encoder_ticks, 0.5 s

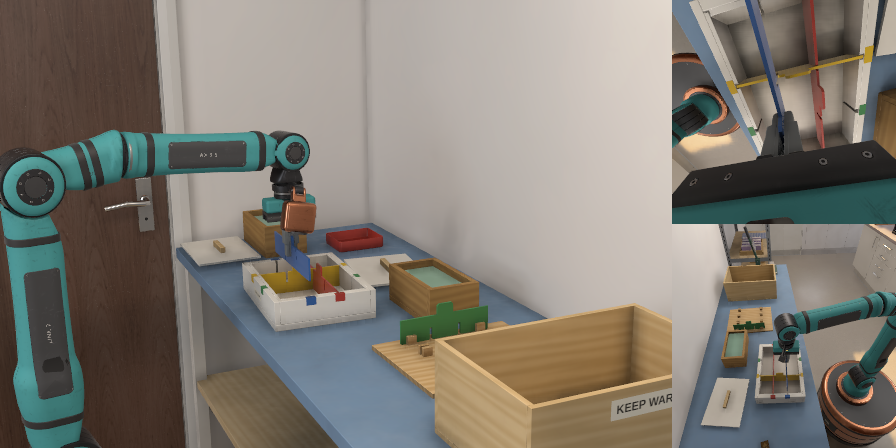R joints -27 -6 101 -2 85 103, 540 233 128, 1 -3 -100, 97 25 0, 4. Base. Camera 521 -1769 703, 6 97 -25, 100 -7 -3
1743,1978,3199,2024,3016,3216,4,0,0,2048

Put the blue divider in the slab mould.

1743,1977,3226,2024,2990,3217,0,0,0,2048
